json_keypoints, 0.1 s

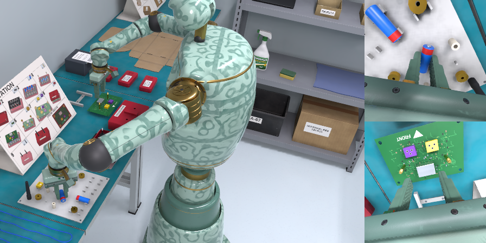R 500 -259 64, 1 0 -100, 13 99 0, 48. L 444 328 16, 0 0 -100, 83 56 0, 17. Base. Camera -62 1337 1226, 8 -79 -61, -98 -18 10
{"right": {"points": [498.5, -259.2, 184.5, 495.3, -293.0, 64.4, 503.9, -225.6, 64.5]}, "left": {"points": [444.0, 327.5, 135.8, 459.1, 338.0, 15.8, 428.4, 317.5, 15.8]}, "base": [0.0, 0.0, 0.000]}

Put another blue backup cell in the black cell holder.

{"right": {"points": [498.5, -259.3, 184.4, 495.4, -293.2, 64.4, 503.9, -225.7, 64.4]}, "left": {"points": [442.8, 322.9, 145.8, 454.4, 331.3, 25.8, 430.6, 315.0, 25.8]}, "base": [0.1, -0.2, 0.000]}
